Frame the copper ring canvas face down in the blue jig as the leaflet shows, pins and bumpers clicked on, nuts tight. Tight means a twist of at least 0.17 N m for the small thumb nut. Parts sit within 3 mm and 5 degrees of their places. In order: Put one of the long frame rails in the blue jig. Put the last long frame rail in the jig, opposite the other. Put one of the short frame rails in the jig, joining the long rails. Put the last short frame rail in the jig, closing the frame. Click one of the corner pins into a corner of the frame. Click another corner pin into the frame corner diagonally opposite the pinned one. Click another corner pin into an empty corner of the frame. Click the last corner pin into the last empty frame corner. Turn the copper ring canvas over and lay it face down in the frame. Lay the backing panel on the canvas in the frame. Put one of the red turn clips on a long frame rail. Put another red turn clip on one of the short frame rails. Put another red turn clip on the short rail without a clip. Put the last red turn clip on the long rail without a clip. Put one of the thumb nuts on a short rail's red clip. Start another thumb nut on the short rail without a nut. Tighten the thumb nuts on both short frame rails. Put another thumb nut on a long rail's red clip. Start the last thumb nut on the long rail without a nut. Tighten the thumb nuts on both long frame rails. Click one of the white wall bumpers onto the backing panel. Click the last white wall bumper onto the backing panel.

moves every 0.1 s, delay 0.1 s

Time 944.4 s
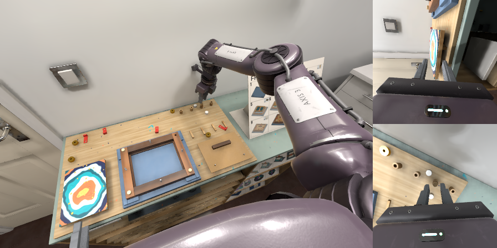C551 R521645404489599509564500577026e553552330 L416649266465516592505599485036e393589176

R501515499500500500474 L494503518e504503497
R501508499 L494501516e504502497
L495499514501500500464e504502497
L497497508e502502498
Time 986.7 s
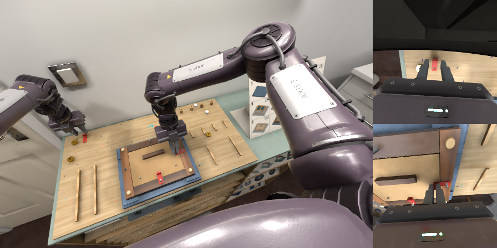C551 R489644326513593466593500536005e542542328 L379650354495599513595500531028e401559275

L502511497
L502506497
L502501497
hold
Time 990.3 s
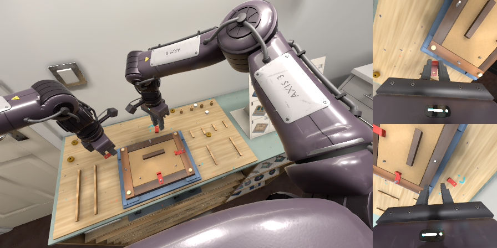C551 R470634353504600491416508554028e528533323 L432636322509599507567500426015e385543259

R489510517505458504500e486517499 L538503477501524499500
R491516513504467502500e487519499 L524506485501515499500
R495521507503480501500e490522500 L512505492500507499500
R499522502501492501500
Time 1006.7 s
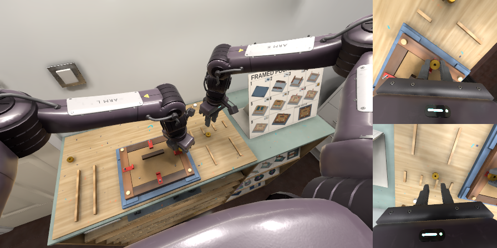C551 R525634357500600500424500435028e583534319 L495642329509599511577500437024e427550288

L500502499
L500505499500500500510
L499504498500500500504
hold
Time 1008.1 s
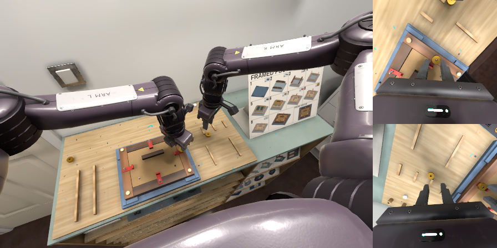C551 R521634352500600500446500416028e580533320 L491635329509599510577500437028e423547287

R475500477500455500500e486502506 L442496496498500501500
R476501477500455500500e482498506 L439499496498500501500
R476501478500455500500e479493505 L439500496499500502500
R476500477500455500500 L440500496499501502500
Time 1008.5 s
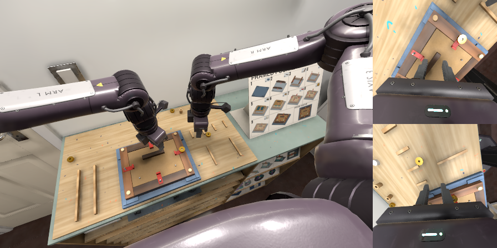C551 R510635343500600500511500401028e574532323 L468633328507599508578500437036e407543279

R475500477500455500500 L440499495498500501500
R476501477500457500500 L439499495498500501500
R478501479500460500500 L438500496498500502500
R484504484500469500500 L438500496e482495479
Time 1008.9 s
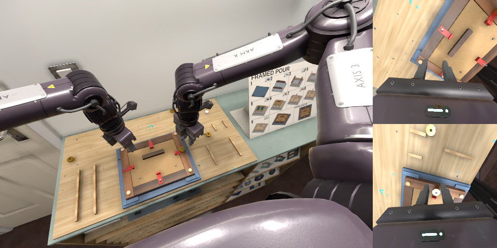C551 R500635334500600501571500430028e564529324 L442633327505600506577500436036e393542268

R490507490500481500500 L440499496499500502500
R496505495499491500500 L440498497499500502500
L441499496498500502500
L441500496
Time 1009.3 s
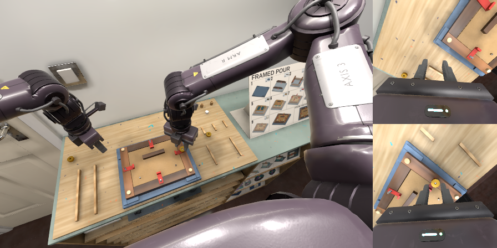C551 R495637329500600500590500457028e558528325 L415632326503600504577500436036e385540258

L441500496499500502500e495499492
L442501496498500502500e499498498
L448503497e501501502
L463511498
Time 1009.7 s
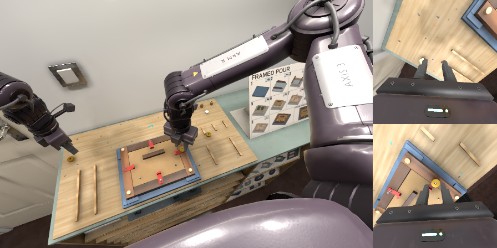C551 R495637329500600500590500457028e558528325 L388633325501600501577500436036e382540253

L479519498500500501500
L492523498
L499522499
L501513499500500501500
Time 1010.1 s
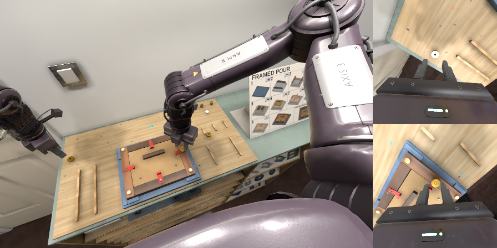C551 R495637329500600500590500457028e558528325 L376641324501600500577499436036e382544254

L502504499
hold
hold
hold
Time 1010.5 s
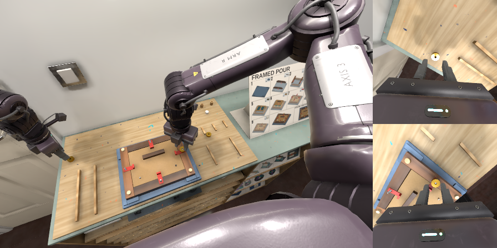C551 R495637329500600500590500457028e558528325 L376645324500600500577500436036e382546255

hold
R502500499 L501498500
L502498500
hold
hold
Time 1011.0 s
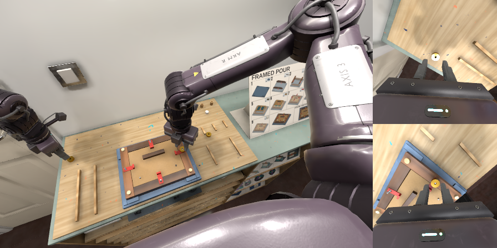C551 R495637329500600500590500457028e559528325 L377644324500600500577500436036e382545255

hold
R502506500 L502507499
R503513501 L503515499
R503515501 L503518500
R502512500 L502516500
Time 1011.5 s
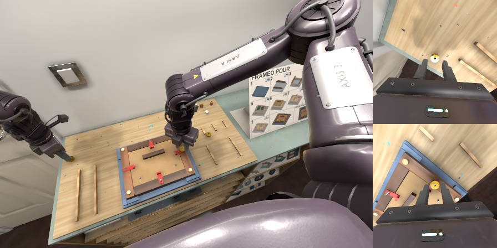C551 R496640330500600500590500457028e558530326 L377648324500600500577500436036e383547256

R501506499 L502514499
L502512498
R501500498 L501506498
L501501499
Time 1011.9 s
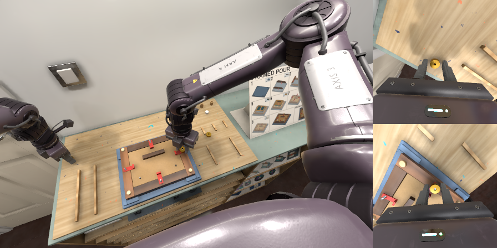C551 R496644329500600500590500457028e557532326 L377655324500600500577500436036e383551257

hold
R502499500501500500472 L501499499500500500464
L501499499
R501499499
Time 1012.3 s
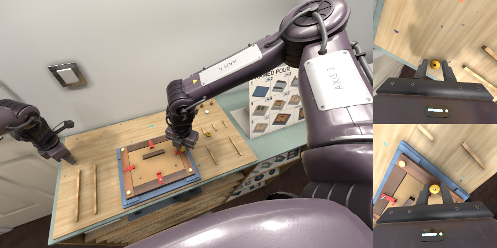C551 R496644330500600500590500457028e557532326 L377655324500600500577500436036e383551257

hold
hold
hold
hold
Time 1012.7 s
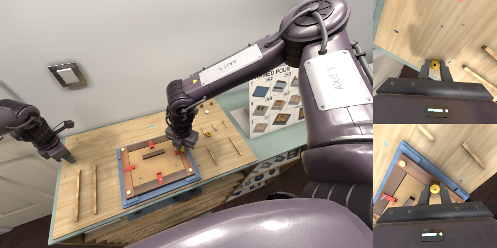C551 R496644330500600501590500457023e557532326 L377655324500600500577500436024e383551257

hold
L501487499
L501474499
L502467498e499483497
L503466498500499500500e501482499
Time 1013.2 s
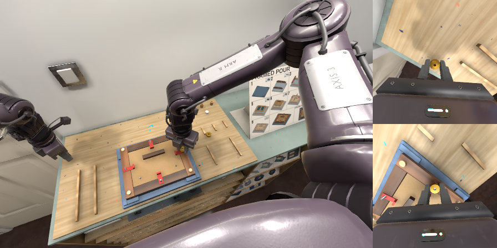C551 R496644329500600501590500457022e557532326 L377648324500600500577500436024e383549256

L507466498500497500500
L514469495499495500500
L529476492499491500500
L543485489500486500500
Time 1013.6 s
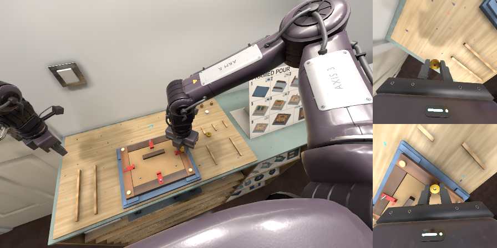C551 R496644330500600501590500457022e557532326 L382635323500600500581500441024e382541253

L551492488500483500500e501495500
L554497487500482500500e505492506
L555499486500482500500e505497508
L555500486500482499500e507497511
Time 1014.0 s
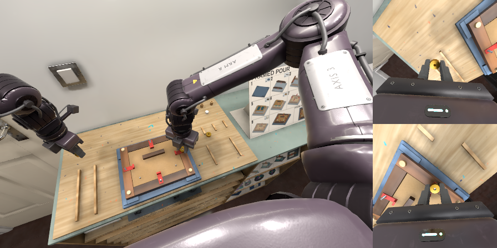C551 R496644330500600501590500457022e557532326 L403632318499600501593501464024e381539251

L555500486500481499500e511493515
L554499486500481500500
L553499486499482500500
L550500488500483499500
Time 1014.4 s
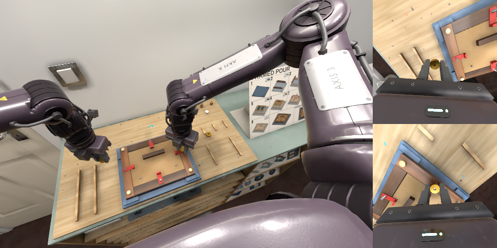C551 R496643330500600501590500457022e557532326 L427632312499600501600501491024e384537256

L537503491500487499500
L523506494500492499500
L511504496500496500500
hold
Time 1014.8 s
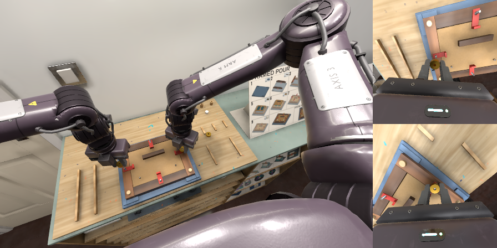C551 R496643330500600501590500457022e557532326 L441634309500600500600500508024e389539263

hold
hold
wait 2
L500500500
hold
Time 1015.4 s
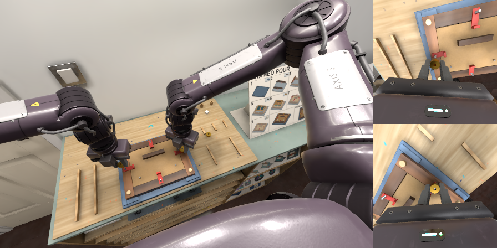C551 R496643330500600501590500457022e557532326 L441634309500600500600500508024e389540263

hold
hold
L501509500
L501519501e503508506
L501519500e504506506
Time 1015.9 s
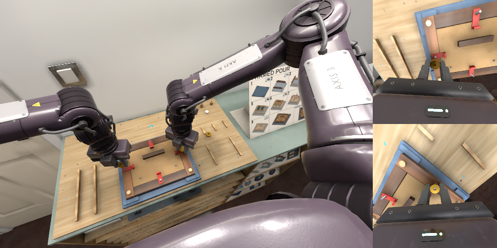C551 R496643330500600501590500457022e557532326 L441636309500600500600500508024e389541264

L501514499
L501507499
hold
hold
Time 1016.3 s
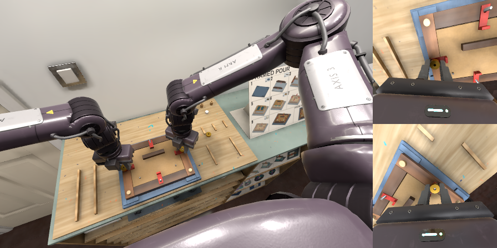C551 R496644330500600501590500457022e557532326 L441642310500600500600500508024e390543266

R501501499 L501503499
R501501499500504500500 L501506499500504500500
R501502499500522500500e500506502 L500505499500523499500
R501502499500542500500 L500502500500543500500
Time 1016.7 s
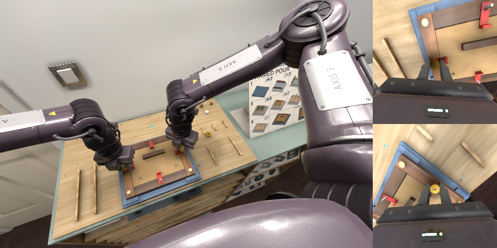C551 R496644330500600501587500451022e557532327 L441644310500600500600500501024e391544266

R501502499500552501500 L500502500500552500500
R501502499500554501500e506513502 L500502499500555500500e506490504
R501502499500553500500 L500502499500555500500
R501502500500554500500 L500502499500555500500e507488504
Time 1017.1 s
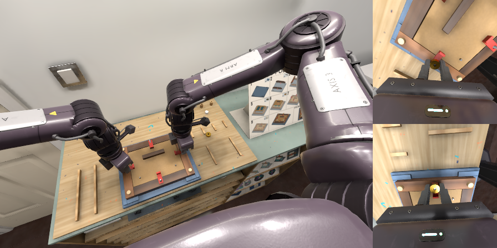C551 R495644330500600500529500404022e559537328 L441644310501600500572500430024e392540267

R501502500500554501500 L500502499501555500500
R501502500500554501500 L500502499501554500500
R501502500500554500500 L500502499500554501500e511488506
R501502500500554500500e501510501 L500502499500555501500
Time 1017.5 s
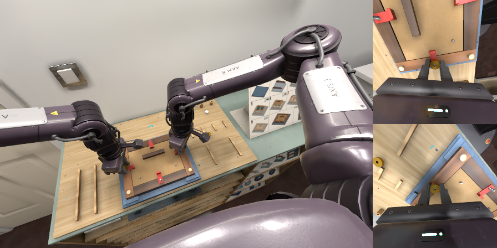C551 R496644330500600500450500413022e562542329 L441644310501600500498500400024e394535268

R501502500500554500500 L500502499501555500500e504496502
R501502500500554500500 L500502499501555500500
R501502500500554500500 L500502499500555500500e500503501
R501502500500554500500 L500502499500555500500e499505501
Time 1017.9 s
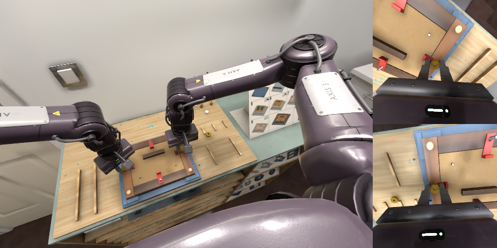C551 R495644330500600500403500476022e563546329 L442644310500600500425500434024e397531269

R501502500500554500500e500503500 L500502499500555500500e497506500
R501502500500554500500e498499500 L500502499500555500500
R501502500500554500500 L500502499500555500500e501501501
R501502500500554500500e500502500 L500502499500555500500e499502501
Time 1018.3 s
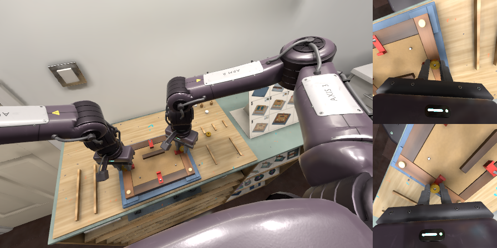C551 R495643330500600500416500554022e564547329 L441643310500600500401500511024e397531269

R502502500500554500500e499499500 L500502499500555500500e498505501
R502502500501554500500 L500502499500555500500
R502502500500554500500e500503500 L500502499500555500500e502501502
R502502500500554500500e497500500 L500502499500555500500
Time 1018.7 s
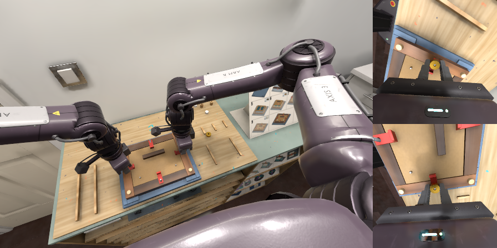C551 R495644330500600500482500598022e564549329 L441644310500600500441500581024e397531269

R502502500500554500500 L500502500500554500500e500503501
R502502500500554500500e498502500 L500502500500555500500
R502502500500554500500e496498500 L500502500500555500500
R502502499500550500510 L500502500500551500510
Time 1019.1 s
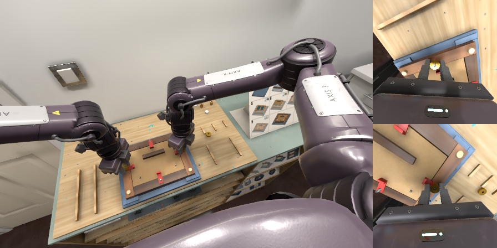C551 R495644330500600500559500581022e564548329 L441644310500600500520500598024e397530269

R502502499500531500505 L500502499500532500504
R502502499500511500500
L500502499
hold
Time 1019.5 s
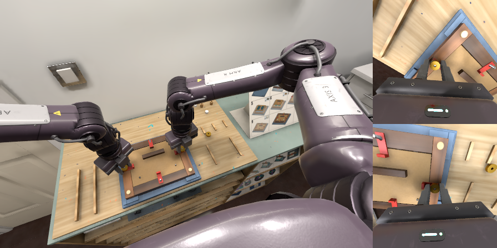C551 R496643330500600500585500553026e564549328 L441644310500600500555500583028e399527269

R500500499
hold
hold
hold
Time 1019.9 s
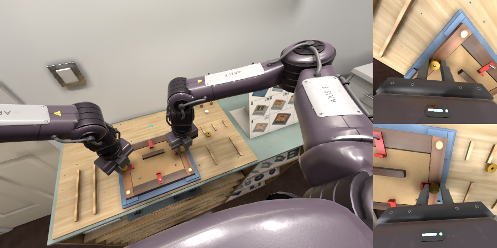C551 R496644330500600500585500553027e564549328 L441644309500600500555500583028e399527269

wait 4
L500500498
R499499499
hold
hold
hold
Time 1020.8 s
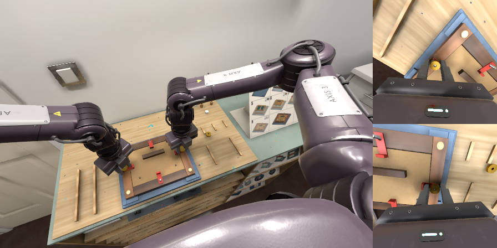C551 R495644330500600500585500553027e564549328 L441644309500600500555500583028e399527269

R500495498500477500500 L501495499500479500500
R500491498500453500500e491478499 L501491499500457500500
R500493498500445500500e490473499 L501493499500449500500
R500497499501445500500e492482499 L500498499500449500500
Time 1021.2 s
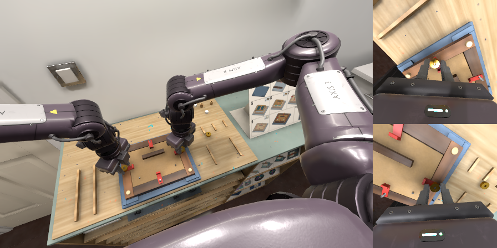C551 R495642329500600500552500585027e563545328 L441642309500600500516500599028e397528268

R500500499500445500500 L500500499500448500500
R500500500500445500500 L500500499500448500500
R500499499500444500500 L500499499500449500500
R501499499501444500500 L500499499500449501500
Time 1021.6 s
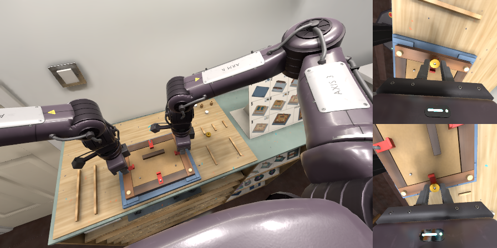C551 R495642330500600500482500598027e561539328 L441643309501600500450500587028e394534267

R501499499501445500500 L501499499500448501500
R501499498500445500500 L501499499500449500500
R500499498500444500500e491488498 L500500499500449500500e497510499
R500500499500444500500 L500500499500448500500
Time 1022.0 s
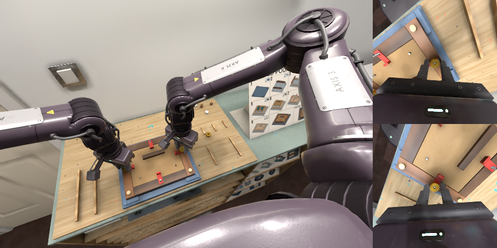C551 R495642329500600500409500542027e559535327 L441642309500600500401500516028e391540266

R500499500501445500500 L500499499500449500500
R501499499501445500500 L501499499500449500500
R500499498500445500500e497499500 L501499499500449500500e499508500
R500499499500445500500 L501500499500449500500e502501502
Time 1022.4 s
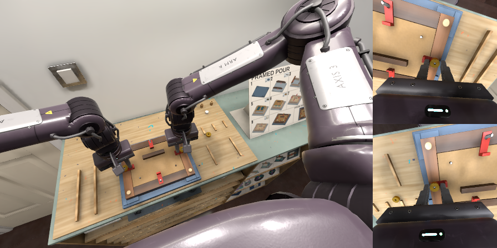C551 R495642329500600500409500460027e557530326 L442642309501600500419500442028e390545265

R501499500500445500500e500504501 L500500499500448501500e502498502
R501499499500445500500 L500499499500448501500
R501500499500445500500e498501500 L501499499500449500500e501499501
R500499499500444500500e498501501 L500499498500449500500e502497501
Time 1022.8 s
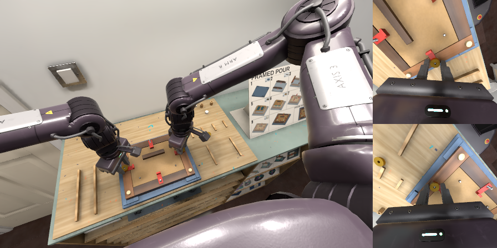C551 R495642329500600500469500405027e557530326 L441642309500600500484500401028e389546265

R500499499500444500500e499502501 L500499499500449500500
R501500499500445500500e499502501 L501500499500448500500e501500501
R501502499500445500500e498503501 L500502498500448500500
R500503499500444500500e498504501 L500503499500449500500e499506502
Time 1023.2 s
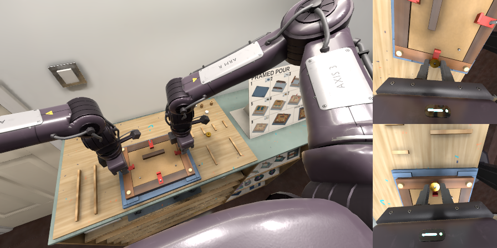C551 R495642329500600500551500414027e557530326 L441643309500600500559500419028e390545265

R500504499500445500500 L500505499500449500500
R500504499501449500473 L501504499500452500472
R500502499501468500500 L501502499500470500500
R501500499500489500500 L500500499
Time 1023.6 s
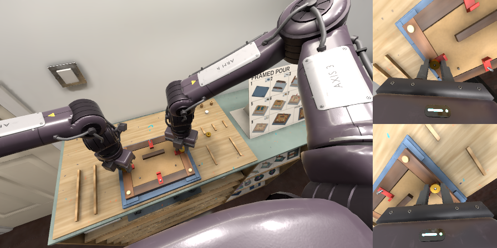C551 R495644329500600501597500474027e555529326 L442644309500600500597500477028e389549265

L500499499500499500500
hold
hold
hold
hold
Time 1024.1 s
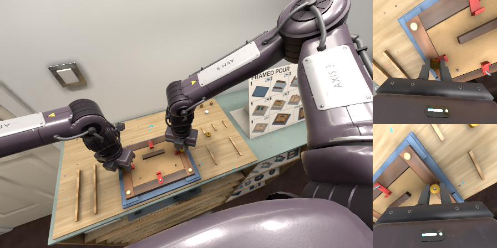C551 R495644329500600500598500478022e555529326 L441644309500600500598500481022e389550265

R500500499500523500500 L501499499500522500500e503494503
R500500499500547500500 L501499499500544500500
R500500499500555500500 L501499499500551500500
R500500499500555501500 L501499499500551500500e504491503
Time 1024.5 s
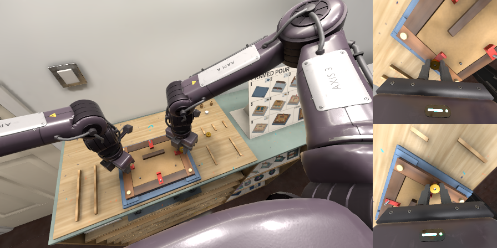C551 R495645330500600500578500437022e556532326 L441645309500600500582500442022e390548265

R500500499500555501500 L500500499500551500500
R500500499500555500500e504511502 L500500499500551500500e504488503
R500500499500556500500 L500500499500552500500
R500500499500556500500 L500500499500552500500
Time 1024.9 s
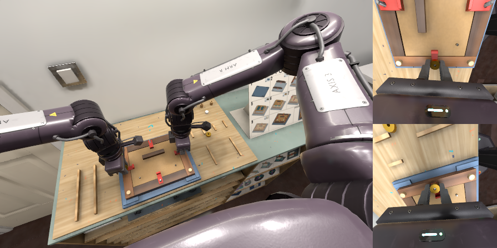C551 R495644330500600500505500400022e559537327 L441644309500600500517500401022e391543266

R500500499500555501500 L500500499500551500500e505489503
R500500499500555501500 L500500499500551500500
R500500499500556500500e501509501 L500500499500552500500
R500500499500556500500 L500500499500551500500
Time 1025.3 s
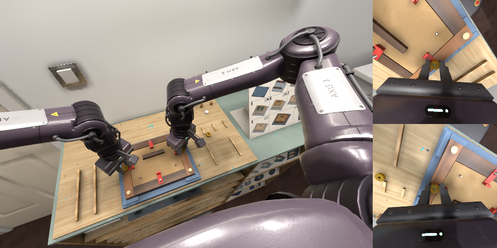C551 R495644330500600500428500430022e562543328 L441645310500600500442500418022e393538267

R500500499500555500500 L500500499500551500500e508488504
R500500499500555500500 L500500499500552500500
R500500499500555500500 L500500499500552500500
R500500499500555500500e501507500 L500500499500551500500e503498502
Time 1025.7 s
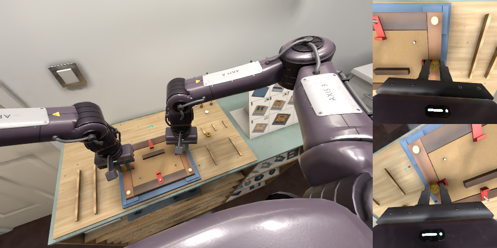C551 R495644330500600500400500507022e563547328 L441645310500600500401500483022e395533268

R500500499500556500500e497499500 L500500499500551500500
R500500499500556500500 L500500499500551500500e500502501
R500500499500555500500e497499500 L500500499500551500500
R500500499500555500500e498498500 L500500499500551500500e499503501
